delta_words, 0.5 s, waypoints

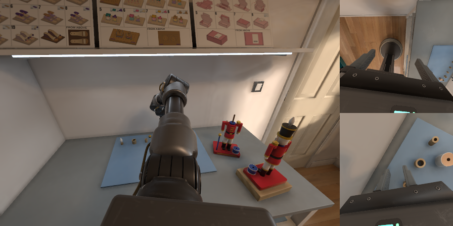R 13 557 814, 29 89 36, 79 -1 -62, 34. L -403 132 -33, 0 100 0, 9 0 100, 110. Base. Head -85 28. Camera 636, 0 47 88, 100 0 0

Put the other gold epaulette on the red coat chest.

R left 170 down 16 near 21 tipaway 4 ccw 8 tipright 2 L right 0 tipaway 0 B500500500
